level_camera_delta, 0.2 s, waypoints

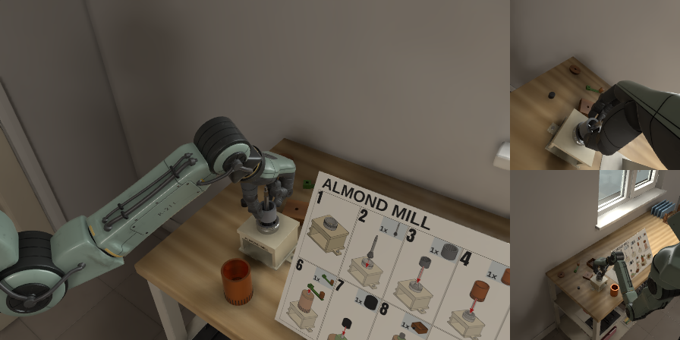R -12 595 638, 0 100 0, 60 -1 80, 30, tips 19 31 149, 30 80 150, 8 81 150, -13 51 67. Camera 727, -4 62 78, 100 6 0

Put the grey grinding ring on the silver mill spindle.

R499504499500500500485t501512498i499495499m500495498r500500500
